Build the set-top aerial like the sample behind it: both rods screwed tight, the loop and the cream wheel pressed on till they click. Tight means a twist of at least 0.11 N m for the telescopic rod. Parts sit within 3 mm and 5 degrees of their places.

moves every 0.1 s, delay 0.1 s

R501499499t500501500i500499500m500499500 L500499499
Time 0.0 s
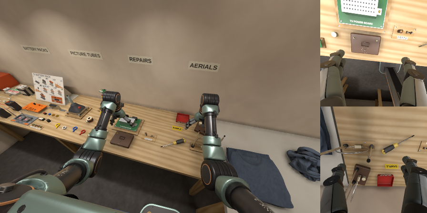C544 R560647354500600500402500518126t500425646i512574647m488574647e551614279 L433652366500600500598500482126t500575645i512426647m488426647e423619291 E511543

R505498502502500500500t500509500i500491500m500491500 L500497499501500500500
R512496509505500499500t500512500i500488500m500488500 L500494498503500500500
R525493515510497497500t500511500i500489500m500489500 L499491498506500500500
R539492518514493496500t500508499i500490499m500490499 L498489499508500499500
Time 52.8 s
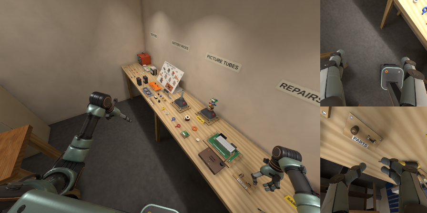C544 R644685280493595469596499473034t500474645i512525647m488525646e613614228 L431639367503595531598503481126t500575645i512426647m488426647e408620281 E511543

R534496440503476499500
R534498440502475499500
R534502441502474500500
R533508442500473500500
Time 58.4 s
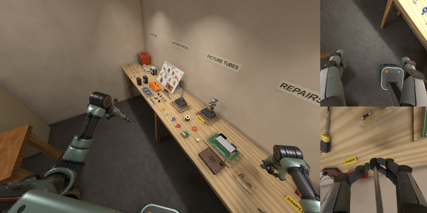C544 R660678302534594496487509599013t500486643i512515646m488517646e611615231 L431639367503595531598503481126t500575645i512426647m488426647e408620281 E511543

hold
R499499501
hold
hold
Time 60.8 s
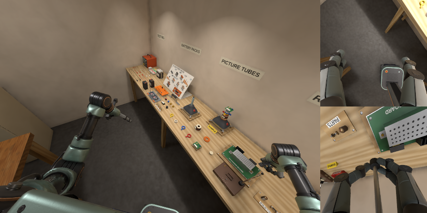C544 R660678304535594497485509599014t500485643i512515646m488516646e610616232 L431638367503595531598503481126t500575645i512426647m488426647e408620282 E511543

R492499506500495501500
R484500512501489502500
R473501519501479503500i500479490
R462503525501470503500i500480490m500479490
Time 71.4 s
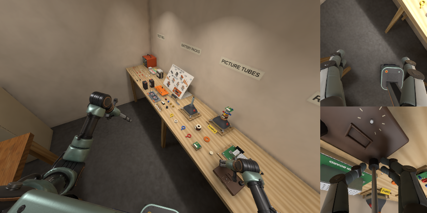C544 R611701316511594533405500530032t500475645i512524647m488524647e587630221 L431639367503595531598503481126t500575645i512426647m488426647e409620281 E511543

R500500499
hold
hold
R500499499
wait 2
Rt500504500i500495500m500495500
hold
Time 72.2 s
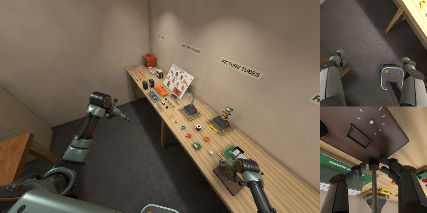C544 R611701316511594533405500531031t500475645i512523647m488523647e587630221 L431639367503595531598503481126t500575645i512426647m488426647e409620281 E511543

Rt500504500i500495500m500495500
Rt500504500i500495500m500495500
Rt500504500
Rt500503499i500497499m500497499
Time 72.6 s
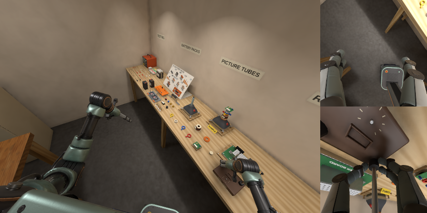C544 R611701316511594533405500531019t500481645i512516646m488517647e587630221 L431639367503595531598503481126t500575645i512426647m488426647e409620281 E511543

Rt500512495i500491496m500490496
Rt500520491i500485494m500484494
R499499499500507500500m500485494
R498499499500519500500
R498499499500533500500
R497499500500544500500t500517493i500488496
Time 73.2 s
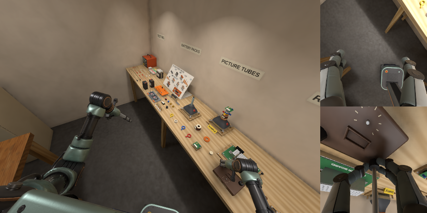C544 R611701316516594530412500547015t500483644i512514645m488516646e583632223 L431639367503595531598503481126t500575645i512426647m488426647e408620281 E511543

R497499500500552500500t500516493i500489496m500486495
R497499501500557500500t500515494
R498499501500557500500m500487495
R498499501500557500500t500514494i500490496
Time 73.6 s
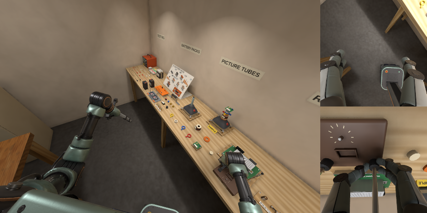C544 R611701316532594511467500594015t500483644i512514646m488516646e574633234 L431639367503595531598503481126t500575645i512426647m488426647e409620281 E511543

R499499501500558500500
R499499501500558500500t500513495m500488496
R500499501501557500500
R500499500501558500500
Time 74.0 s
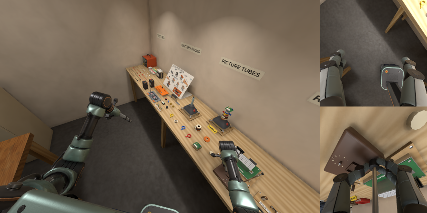C544 R610701317530594484546500589016t500483644i512515646m488516646e574629252 L431639367503595531598503481126t500575645i512426647m488426647e409620281 E511543

R501499500500557500500i500491497
R502499500500557500500
R502499500500558500500t500512495
R502499499501557500500
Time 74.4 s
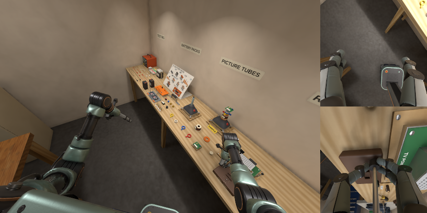C544 R611701317510594467596499528016t500483644i512515646m488517646e581620265 L431639367503595531598503481126t500575645i512426647m488426647e408620281 E511543

R502499498501558500500
R503499498501558500500
R502499497501558500500
R502499497501558500500
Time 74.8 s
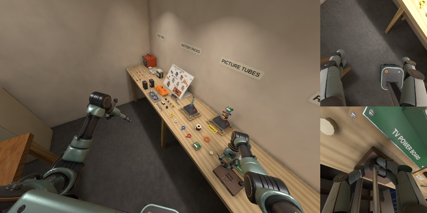C544 R611701317483594471586499448016t500483644i512515646m488516646e590615267 L431639367503595531598503481126t500575645i512426647m488426647e408620281 E511543

R502500496501558500500t500511496i500491497m500489496
R501500496501557501500
R501499496501553501500
R500500497500543500500i500492497
